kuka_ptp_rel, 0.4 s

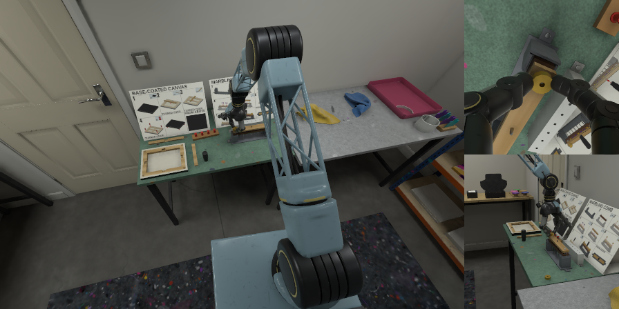R joints -4 54 0 86 3 37 -28, 838 58 115, 7 3 -100, 87 48 7, 18, tips 0 -21 175, 30 119 162, 0 20 177, -30 120 161. Torso joints 607. Camera 14 193 954, 60 -8 -80, -14 -99 0

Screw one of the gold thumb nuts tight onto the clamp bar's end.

PTP_REL {A1 -1.78, A2 0.03, A3 -2.40, A4 0.11, A5 2.27, A6 -0.20, A7 7.15}
GRIP(3.4)
SET_index({index_x 0.0, index_y -10.5, index_z 6.9})
SET_middle({middle_x 0.0, middle_y 0.9, middle_z 0.4})
SET_ring({ring_x 0.0, ring_y -9.7, ring_z 5.9})
